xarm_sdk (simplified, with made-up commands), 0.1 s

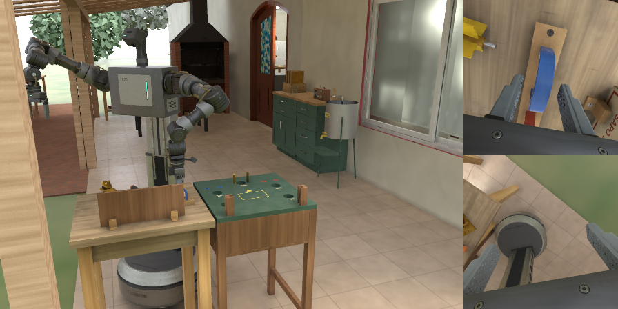R 501 -332 405, 0 0 -100, 0 -100 0, 110. L 411 410 81, 0 0 -100, 77 64 0, 45. Base. Camera 1910 1307 747, -89 -37 -28, -38 92 -1
right.set_servo_cartesian([500.6, -332.1, 404.8, 180.0, 0.0, 0.0])
right.set_gripper_position(850)
left.set_servo_cartesian([410.9, 409.8, 81.3, 179.9, -0.2, 129.7])
left.set_gripper_position(347)
base.move(0.0, 0.0, 0.0)

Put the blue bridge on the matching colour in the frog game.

right.set_servo_cartesian([500.4, -332.3, 404.8, 180.0, 0.0, 0.0])
left.set_servo_cartesian([411.2, 409.6, 72.6, 179.7, 0.0, 129.7])
